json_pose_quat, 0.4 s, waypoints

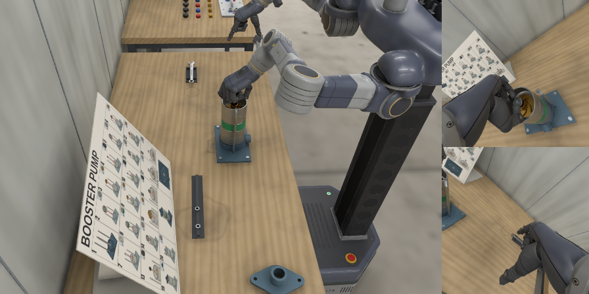R 397 -320 253, 0 0 -100, 100 9 0, 72, tips 15 -12 123, 15 105 124, 6 43 74, -10 40 66, -21 39 60. L 461 3 198, -1 0 -100, -99 -14 1, 7, tips 18 -31 106, 18 -63 108, 6 -43 74, -10 -40 66, -21 -39 60. Base. Camera 588 984 959, -6 -71 -70, -100 7 2
{"right": {"position": [0.397, -0.320, 0.253], "rotation": [0.001, 0.676, 0.737, 0.001], "gripper": 0.072, "thumb": [0.015, -0.012, 0.123], "index": [0.015, 0.105, 0.124], "middle": [0.006, 0.043, 0.074], "ring": [-0.010, 0.040, 0.066], "little": [-0.021, 0.039, 0.060]}, "left": {"position": [0.461, 0.003, 0.198], "rotation": [0.003, 0.755, -0.655, -0.001], "gripper": 0.007, "thumb": [0.018, -0.031, 0.106], "index": [0.018, -0.063, 0.108], "middle": [0.006, -0.043, 0.074], "ring": [-0.010, -0.040, 0.066], "little": [-0.021, -0.039, 0.060]}, "base": [0.000, 0.000, 0.000]}

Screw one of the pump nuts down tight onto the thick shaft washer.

{"right": {"position": [0.397, -0.321, 0.253], "index": [0.015, 0.106, 0.124], "ring": [-0.010, 0.041, 0.066], "little": [-0.021, 0.038, 0.060]}, "left": {"position": [0.460, 0.002, 0.198], "rotation": [0.003, 0.846, -0.534, -0.002], "thumb": [0.018, -0.031, 0.107], "index": [0.018, -0.062, 0.108], "middle": [0.006, -0.044, 0.073], "ring": [-0.010, -0.040, 0.065]}}
